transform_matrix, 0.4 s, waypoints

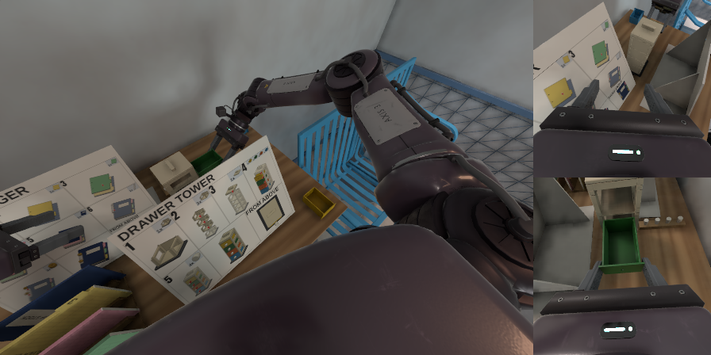R 592 -92 118, -20 75 -64, 97 26 0, 67. L 457 279 247, 50 -60 -62, -76 -64 0, 78. Base. Camera 119 -32 651, 49 -27 -83, -47 -88 0
right matrix: -0.162 0.966 -0.199 0.592 0.614 0.257 0.746 -0.092 0.772 -0.001 -0.636 0.118; gripper: 0.067
left matrix: 0.402 -0.765 0.503 0.457 -0.473 -0.644 -0.601 0.279 0.784 0.003 -0.621 0.247; gripper: 0.078
base: 0.000 0.000 0.000

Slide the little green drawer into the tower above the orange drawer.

right matrix: -0.162 0.967 -0.199 0.590 0.613 0.257 0.747 -0.084 0.773 -0.001 -0.634 0.118; gripper: 0.057
left matrix: 0.402 -0.765 0.503 0.458 -0.473 -0.644 -0.601 0.279 0.784 0.003 -0.621 0.247
